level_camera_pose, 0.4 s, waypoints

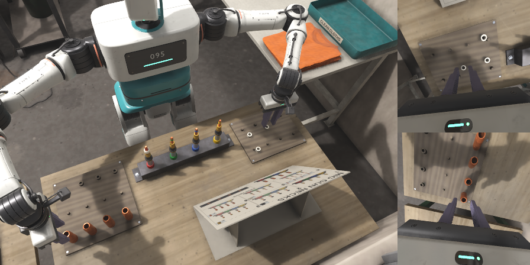R -378 885 184, 0 100 0, 49 0 -87, 42. L 312 945 628, 0 100 0, -96 0 -29, 29. Base. Camera 991, 3 85 52, 100 -3 0
R405721296500600500549500413042 L578736407500600500404500471029 B500500500

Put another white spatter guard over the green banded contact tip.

L578744407500600500404500471029
